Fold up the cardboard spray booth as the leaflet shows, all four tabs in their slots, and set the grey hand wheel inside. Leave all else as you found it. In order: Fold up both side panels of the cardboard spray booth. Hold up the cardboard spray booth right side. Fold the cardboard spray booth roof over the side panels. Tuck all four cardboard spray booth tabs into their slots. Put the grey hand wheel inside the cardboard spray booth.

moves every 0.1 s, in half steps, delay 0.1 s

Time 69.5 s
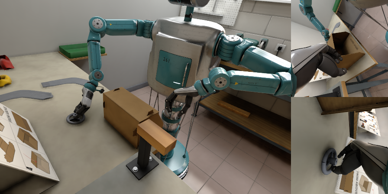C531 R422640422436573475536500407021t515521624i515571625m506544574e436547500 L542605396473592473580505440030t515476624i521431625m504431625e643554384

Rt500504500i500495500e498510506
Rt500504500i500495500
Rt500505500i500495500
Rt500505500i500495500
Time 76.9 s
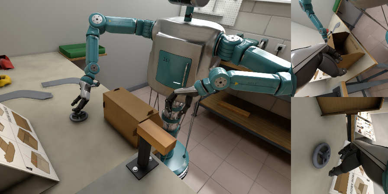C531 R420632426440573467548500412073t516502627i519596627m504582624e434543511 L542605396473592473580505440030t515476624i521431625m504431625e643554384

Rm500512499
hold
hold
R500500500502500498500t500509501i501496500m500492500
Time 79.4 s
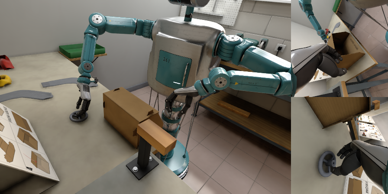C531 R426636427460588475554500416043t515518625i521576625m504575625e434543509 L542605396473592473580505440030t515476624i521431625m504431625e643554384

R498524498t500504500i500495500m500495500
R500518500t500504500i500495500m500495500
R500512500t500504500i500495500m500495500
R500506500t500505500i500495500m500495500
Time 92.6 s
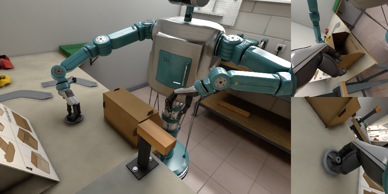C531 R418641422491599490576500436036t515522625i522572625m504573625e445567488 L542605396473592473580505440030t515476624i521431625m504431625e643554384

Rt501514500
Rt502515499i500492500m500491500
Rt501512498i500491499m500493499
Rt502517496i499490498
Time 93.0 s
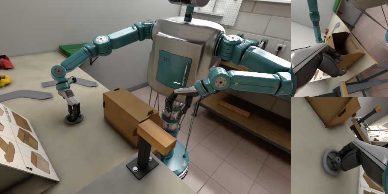C531 R418641422491599489577500436018t516533625i522568627m504564626e445567488 L542605396473592473580505440030t515476624i521431625m504431625e643554384

Rt502522494
Rt501523492m500497499
Rt500523492m500495499
Rt500523491m501493498
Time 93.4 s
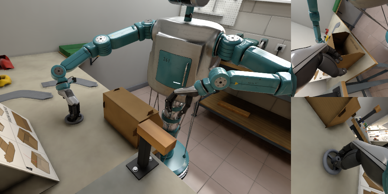C531 R418641422491599489576500436014t516537625i522570627m504562626e445567488 L542605396473592473580505440030t515476624i521431625m504431625e643554384

Rt500523491m501491497
R500502500
hold
Rt498508497m500497499
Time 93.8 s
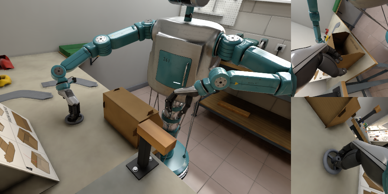C531 R418641422491599489577500436013t515538625i522570627m504562626e445567488 L542605396473592473580505440030t515476624i521431625m504431625e643554384

Rt498507497i499492498
Rt500502499i500498499m500499499
Rt501501500i500502500m500501500
Rt501500500i500503500m500502500
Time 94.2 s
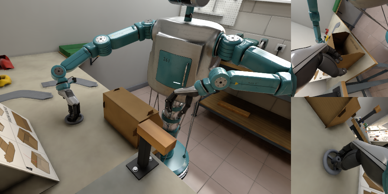C531 R418641422491599489577500436015t514536625i521569627m504562626e445567488 L542605396473592473580505440030t515476624i521431625m504431625e643554384

Ri500503500m500502500
Rt500499500i500503500m500503500
Rt500492500i500504500m500506500
Rt500487499i500505499m500509499
Rt500490499i500500499m500505499
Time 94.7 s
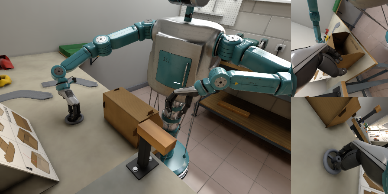C531 R418641422491599490577500436022t515533625i522574627m504566626e445567488 L542605396473592473580505440030t515476624i521431625m504431625e643554384

Ri500497499m500501499
Ri500494499
R506500500
R510500501m500499500
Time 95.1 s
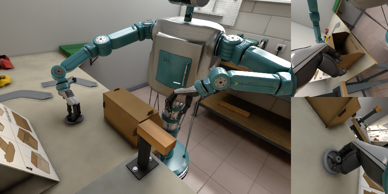C531 R418641422491599489577500436033t515524624i522573626m504571625e445567488 L542605396473592473580505440030t515476624i521431625m504431625e643554384

hold
hold
hold
Rt501509500i500493500m500492500
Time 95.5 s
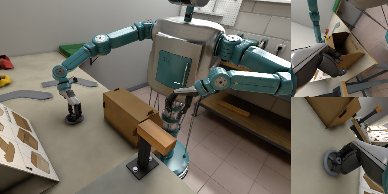C531 R419641422491599490577500436032t515524624i522570625m504570625e444566490 L542605396473592473580505440030t515476624i521431625m504431625e643554384

Rt501513500
Rt501513500m500493500
Rt501512499i499495500
Rt502518497i499493500m501496500
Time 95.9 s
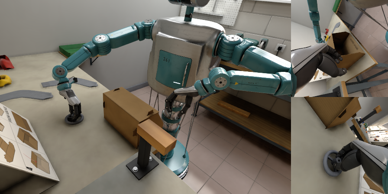C531 R419641422491599489577500436017t516533625i522566626m504563626e444566490 L542605396473592473580505440030t515476624i521431625m504431625e643554384

Rt502521494i498490498m501494499
Rt501523493i499487497m501491498
Rt501524492i499486496m501489496
Rt500524492m501487494
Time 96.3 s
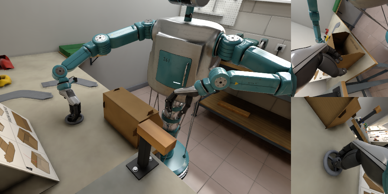C531 R419641422491599489577500436015t516536626i521567627m504563627e444566490 L542605396473592473580505440030t515476624i521431625m504431625e643554384

Rt499524492
hold
hold
R500500500
R500496500
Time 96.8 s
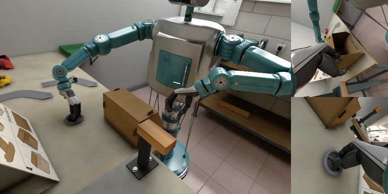C531 R419641422491599489577500436014t515536626i521566627m504563627e444566490 L542605396473592473580505440030t515476624i521431625m504431625e643554384

R502492502
R504486504
R504480506
R506476506
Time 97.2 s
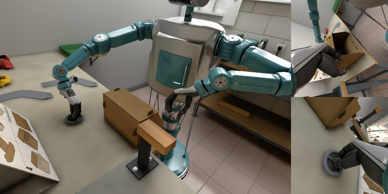C531 R420640422491599490577500436015t515535626i521566627m504563627e442565492 L541605396473592473580505440030t515476624i521431625m504431625e643554384

R509474507
R509480507
R506488506
R502494502
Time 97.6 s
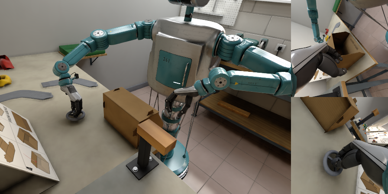C531 R421636424491599490577500436015t515535626i521566627m504563627e439561497 L541605396473592473580505440030t515476624i521431625m504431625e643554384

hold
hold
hold
R507496508
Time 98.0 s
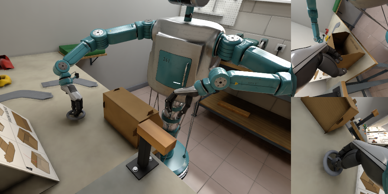C531 R421635424491599490577500436015t515535626i521566627m504563627e439561498 L541605396473592473580505440030t515476624i521431625m504431625e643554384

R515494517500498500500
R526490534500496500500
R537486548500494500500
R550482561500494498500
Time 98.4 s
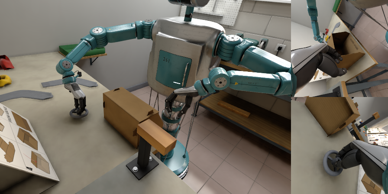C531 R425635429491599490578501437015t515535626i521566627m504563627e437559503 L541605396473592473580505440030t515476624i521431625m504431625e643554384

R561478568500492498500
R571476574500490500500
R575472573500488500500
R579466573500486498500e501472576
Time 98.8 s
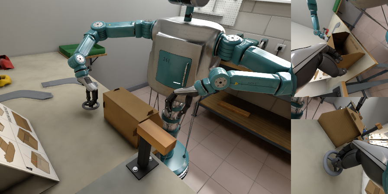C531 R438630443491599489581501442015t515535626i521566627m504563627e434554521 L541605396473592473580505440030t515476624i521431625m504431625e643554384

R581462571500484498500e505472570
R583456567500482498500e508476566
R584452563500480498500
R586450555502480498500
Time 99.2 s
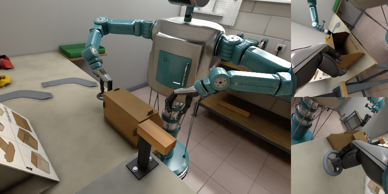C531 R454622457493599487587500451015t515535626i521566627m504563627e435549537 L541605396473592473580505440030t515476624i521431625m504431625e643554384

R589450546502480498500
R594452532502480498500
R597456518500482500500
R598464500500486500500e492486462
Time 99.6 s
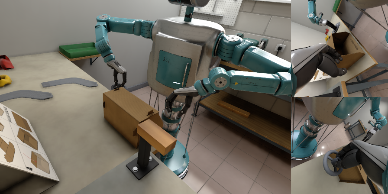C531 R473613466495599487593500464015t515535626i521566627m504563626e437546545 L542605396473592473580505440030t515476624i521431625m504431625e643554384

R597476482500492498500e486488437
R594490460500500498500e482492411
R587504444500508498500e489496387
R576518435500516500500
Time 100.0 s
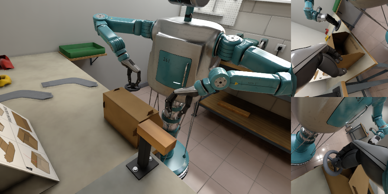C531 R493609461495599487594501467015t515535626i521566627m504563626e434544533 L542605396473592473580505440030t515476624i521431625m504431625e643554384

R564532432498522500500
R552546432494528500500
R542554431492532503500
R530560434490534505500
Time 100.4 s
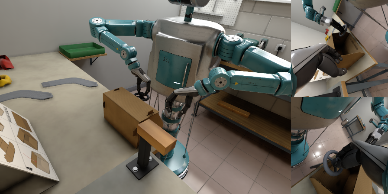C531 R505617447492599486588501452015t515535626i521566627m504563626e434547510 L542605396473592473580505440030t515476624i521431625m504431625e643554384

R518562435486534507500
R500558440485530509500
R488550445485526511500
R477542451487520511500
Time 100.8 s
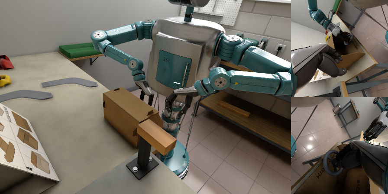C531 R508629434483597481575500434015t515535626i521566627m504563626e439563499 L542605396473592473580505440030t515476624i521431625m504431625e643554384

R471534456489514511500
R470528464491508511500
R474522474493506509500
R481516483494504504500
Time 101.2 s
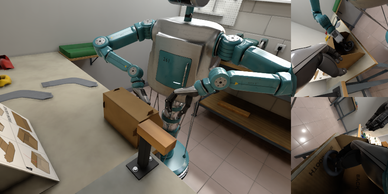C531 R503636425475594476569500428015t515535626i521566627m504563626e442571497 L541605396473592473580505440030t515476624i521431625m504431625e643554384

R485512489
R491512493
R496512496
R498510500
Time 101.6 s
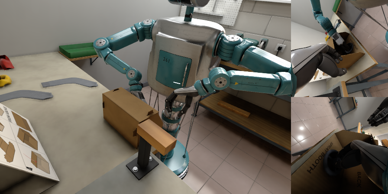C531 R500638423473593474568500427015t515535626i521566627m504563627e443573497 L542605396473592473580505440030t515476624i521431625m504431625e643554384

R498508500
hold
R500504500
hold
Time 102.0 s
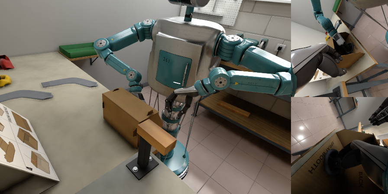C531 R500640423473593474568500427015t514535626i521566627m504563627e443574498 L542605396473592473580505440030t515476624i521431625m504431625e643554384

hold
R500500500
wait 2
R500502500t499505498i499493498m500499499
R500504500t500501500i500499500m500499500
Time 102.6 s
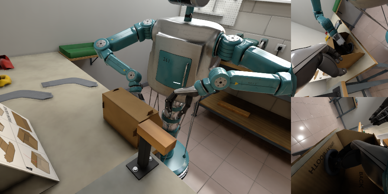C531 R500640423473593474568500427015t514535626i521566627m504564627e444574498 L542605396473592473580505440030t515476624i521431625m504431625e643554384

Rt500499500i500501500m500501500
Ri500502500m500501500
R500494502t500499500i500502500m500502500
R504484504t500498500i500503500m500503500
R511472509t501490498i500506499m500507498
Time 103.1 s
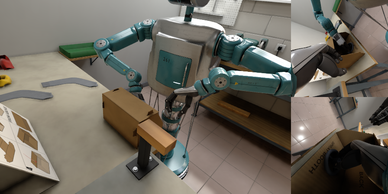C531 R500640423473593474568500427021t514532627i521569627m504567628e444574498 L541605396473592473580505440030t515476624i521431625m504431625e643554384

R519464515t501488498i500509499m500510498
R530456522500498502500t501491498i500505499m500508498e495482490
R540452529502496500500i500501499m500501499
R550450533504488498500t501499500i500497500m500497500
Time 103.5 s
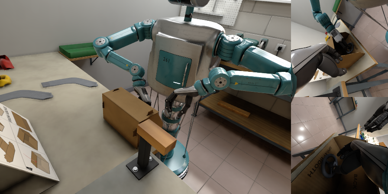C531 R505632427473593474569500428040t515522625i521576626m504576625e443572497 L541605396473592473580505440030t515476624i521431625m504431625e643554384

R558448532506480496500i500496500m500496500
R560448530510472493500t500501500
R556452526510470493500
R545460521508474493500
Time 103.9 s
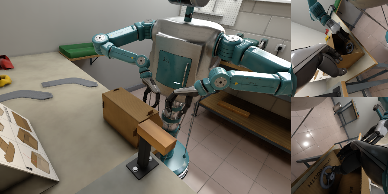C531 R517621433480595475579501439036t515521625i521572625m504572625e443566492 L542605396473592473580505440030t515476624i521431625m504431625e643554384

R533472514506482494500
R516486507504490496500
hold
R500500500
